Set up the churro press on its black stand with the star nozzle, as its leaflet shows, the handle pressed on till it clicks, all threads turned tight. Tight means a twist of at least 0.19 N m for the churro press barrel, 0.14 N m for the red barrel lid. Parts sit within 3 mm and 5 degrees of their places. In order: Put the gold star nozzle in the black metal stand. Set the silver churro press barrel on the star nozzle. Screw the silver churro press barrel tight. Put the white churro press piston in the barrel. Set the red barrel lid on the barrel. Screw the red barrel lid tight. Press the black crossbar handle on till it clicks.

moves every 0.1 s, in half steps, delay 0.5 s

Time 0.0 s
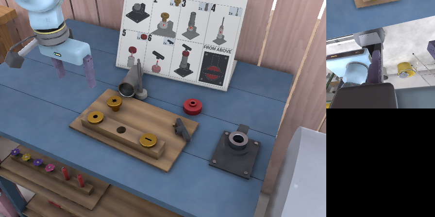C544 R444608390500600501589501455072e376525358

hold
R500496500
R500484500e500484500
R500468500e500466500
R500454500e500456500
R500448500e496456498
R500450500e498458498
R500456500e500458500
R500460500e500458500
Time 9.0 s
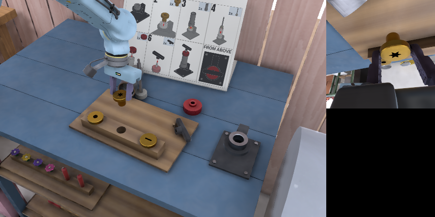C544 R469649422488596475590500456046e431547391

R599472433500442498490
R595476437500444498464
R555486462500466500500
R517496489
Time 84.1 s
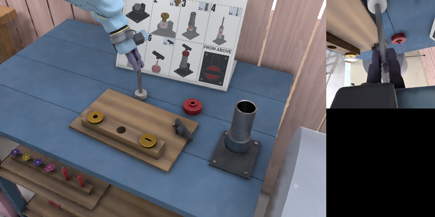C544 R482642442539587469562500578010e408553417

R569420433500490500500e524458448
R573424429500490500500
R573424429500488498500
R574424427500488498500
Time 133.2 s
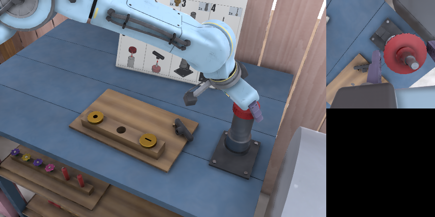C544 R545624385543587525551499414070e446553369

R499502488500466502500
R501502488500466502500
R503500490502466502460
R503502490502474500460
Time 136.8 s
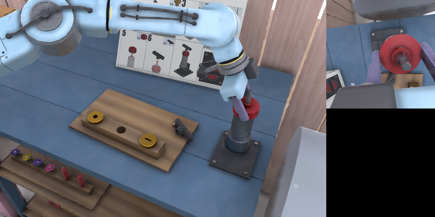C544 R553624383544587479457500410056e449577383

R481502509500436500500e476426502
R479500507500432500500e486428475
R480500501500430502500
R478500496500428502500
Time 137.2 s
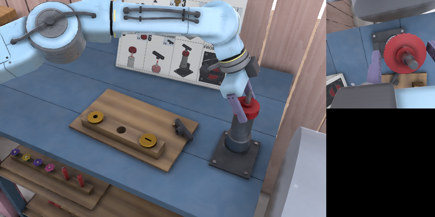C544 R553624385546587480461500408070e449577383

R478498494500426500500
R479498490500422500500
R479500486500420500500
R481500483502418502500
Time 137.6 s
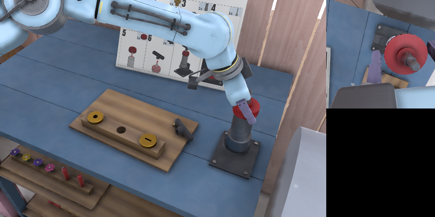C544 R549624386550587504509500400070e445562383

R486500479502416502500
R491500479500432502500
R495500484500450502500
R497502488500462500500
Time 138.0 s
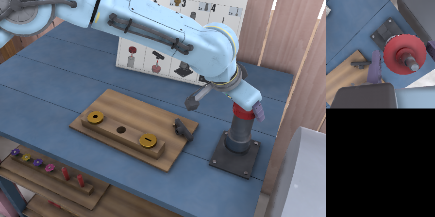C544 R544624384538587532566499425070e448552362

R501504488500466500500
R503502488500466502500
R503502490500468502460
R503502490500478500460
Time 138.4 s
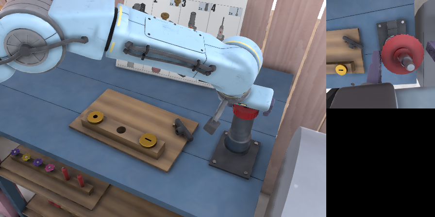C544 R541623381518587546593500464070e453558352

R505502492500494500460
R506502498500512500460
R508502501500526500490
R508502505498534500490
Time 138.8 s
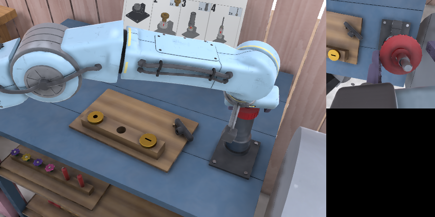C544 R541623379505587549599500490070e457570348

R508502507498540500490
R510502507500542500500
R510502505500542500500
R510502507500544500500
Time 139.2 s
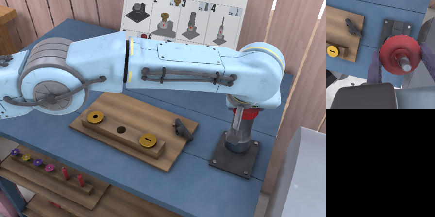C544 R541623379505586550599500490056e458573347

R513502513498562498500e474450548
R519502517498580498500
R523502518500590498500
R519500509500586498490
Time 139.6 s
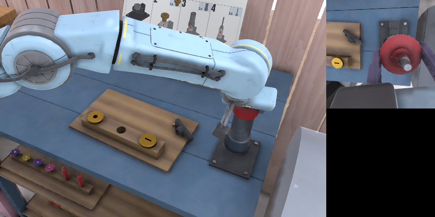C544 R542624380515587548595500470057e455564349

R520500505500584498490
R520500503500584498490
R520500501498584498500
R520500499498584498500
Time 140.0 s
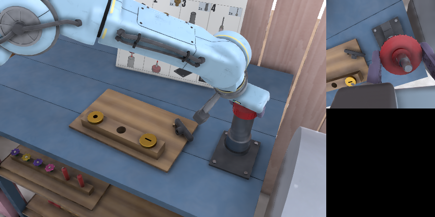C544 R544624383534587535572500431057e450555357

R516498497500574498500
R508500501498548498500
R502500502
hold
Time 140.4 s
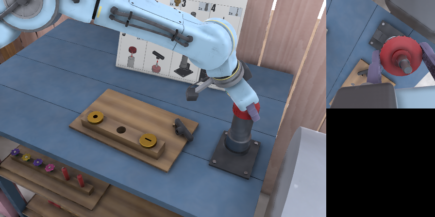C544 R548624384548587511523500403057e446555374

hold
R501502508500506500513
R503504512
R505506510
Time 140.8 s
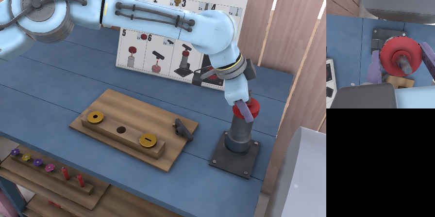C544 R551624384549587491483500401057e446567384

hold
hold
hold
hold
hold
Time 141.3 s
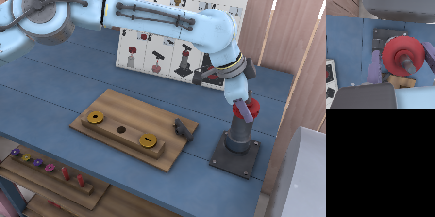C544 R552625386549587491482500402070e446569385

R500486500
R500468500
R500442500
R496430502500504500460
R484452505499516508460
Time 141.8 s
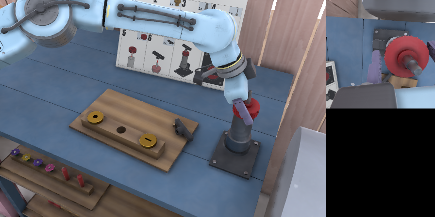C544 R552625385549587490481500402070e446570385

R467490510501528516460
R453544515504540522469
R443582518506550527500
R438602520506554529500
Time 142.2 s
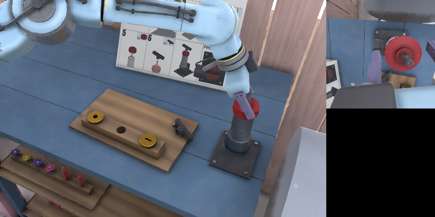C544 R552618385549587490481500402070e446567384

R438606520510552529500
R438604522514552529500
R438602522516552527500
R440598522516548525500e499548512
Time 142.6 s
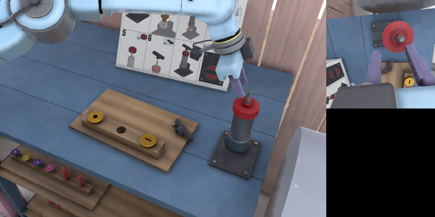C544 R544618388534592482458498409028e446571386

R446584520514542521500
R463560515513530515500
R477538508509520509500
R490516505
